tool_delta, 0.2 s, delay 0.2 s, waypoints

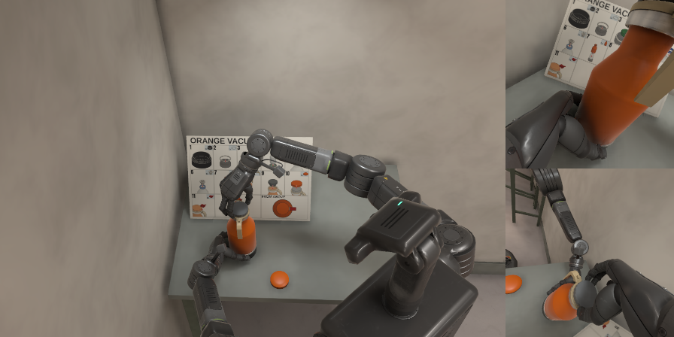R -87 1190 908, 0 100 -1, -76 -1 -65, 50, tips 15 12 125, 24 77 125, 6 77 126, -10 40 66, -21 39 60. L -95 1394 902, 73 59 35, 43 0 -90, 85, tips 15 2 125, 24 -99 126, 6 -97 126, -10 -43 56, -22 -42 51. Base. Camera 1418, -3 74 67, 100 4 0

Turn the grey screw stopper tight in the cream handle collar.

R500499501501499570482t503522496i499490498m500491497r500500497l501500497 L500500500501500499484t501469499i499513502m500517499r500500500l500500500 B500500500
